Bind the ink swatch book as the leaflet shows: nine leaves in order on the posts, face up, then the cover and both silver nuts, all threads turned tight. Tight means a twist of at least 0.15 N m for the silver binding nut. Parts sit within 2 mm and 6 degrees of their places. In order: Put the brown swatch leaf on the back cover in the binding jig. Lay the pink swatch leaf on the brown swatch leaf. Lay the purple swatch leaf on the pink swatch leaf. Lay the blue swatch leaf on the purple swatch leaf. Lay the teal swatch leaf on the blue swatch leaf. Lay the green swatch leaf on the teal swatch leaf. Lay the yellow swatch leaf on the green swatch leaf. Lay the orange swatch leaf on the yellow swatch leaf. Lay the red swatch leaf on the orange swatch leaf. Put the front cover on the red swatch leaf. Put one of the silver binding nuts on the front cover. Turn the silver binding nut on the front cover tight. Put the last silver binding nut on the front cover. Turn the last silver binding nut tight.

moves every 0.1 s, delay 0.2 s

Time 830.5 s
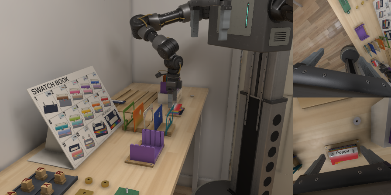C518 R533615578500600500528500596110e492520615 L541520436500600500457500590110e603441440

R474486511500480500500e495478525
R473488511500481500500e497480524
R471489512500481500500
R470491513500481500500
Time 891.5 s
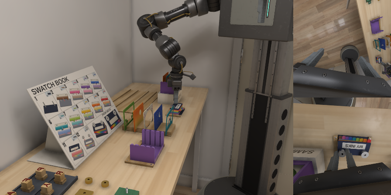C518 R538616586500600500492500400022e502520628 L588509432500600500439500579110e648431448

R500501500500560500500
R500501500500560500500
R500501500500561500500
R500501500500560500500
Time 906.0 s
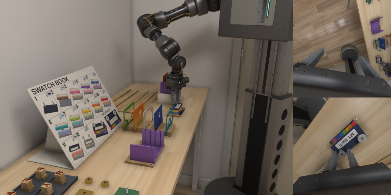C518 R538617586500600500433500425030e501519627 L588509432500600500439500579110e648431448

R500500500500464500500
R500500500500482500500
R500500500500493500500
R500500501500498500495
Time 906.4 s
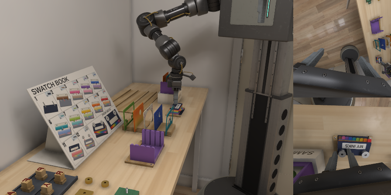C518 R538617586500600500498500400029e501518626 L588509432500600500439500579110e648431448

R500500500
R500500500500501500495
hold
R500500500500500500495
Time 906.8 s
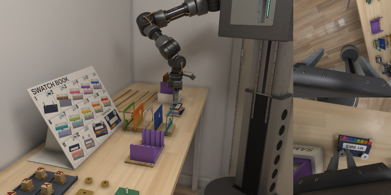C518 R538617586500600500504500400022e501517626 L588509432500600500439500579110e648431448

hold
hold
R500500500500508500500
R500500500500519500500e500500500
R500500500500536500500
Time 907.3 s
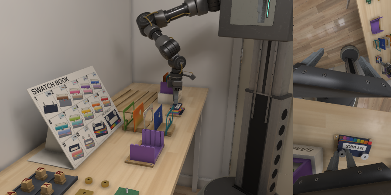C518 R538617586500600500504500400022e501517626 L588509432500600500439500579110e648431448

R500500500500550500500
R500500500500557500500
R500500500500560500500e502504503
R500500500500560500500
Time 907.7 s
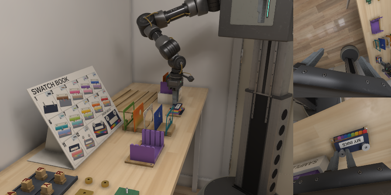C518 R538617586500600500450500413022e501518627 L588509432500600500439500579110e648431448

R501500500500560500500
R500500500500559500500
R500500500500559500500e502504502
R500500500500560500500
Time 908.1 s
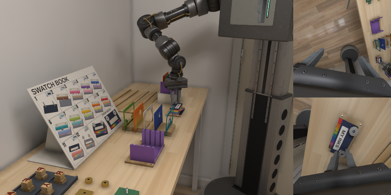C518 R538617586500600500402500479022e502520628 L588509432500600500439500579110e648431448

R500500500500560500500
R500500500500560500500
R500500500501560500500
R501500500501559500500e502503500
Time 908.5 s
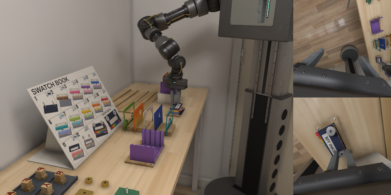C518 R538617586500600500419500559022e502522630 L588509432500600500439500579110e648431449

R500500500500559500500
R500500500500560501500
R500500500500559501500
R500500500501559500500e501503500
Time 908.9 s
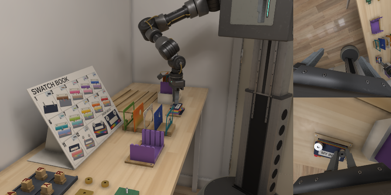C518 R538617586500600500490500600022e503524632 L588509432500600500439500579110e648431448

R500500500500556500500
R500500500500537500500
R500500500500515500510
R500500500500503500508
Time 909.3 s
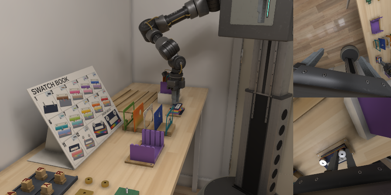C518 R538617586500600500564500577022e504526633 L588509432500600500439500579110e648431448

hold
hold
R500500500500495500500
R500500500500475500500
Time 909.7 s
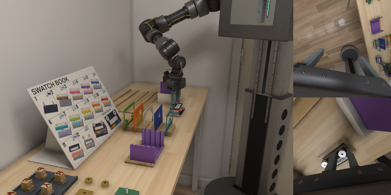C518 R538617586500600500568500573030e505526633 L588509432500600500439500579110e648431448

R500499500500454500500
R500499500500441500500e497494495
R500500500500438500500
R500500500500438500500
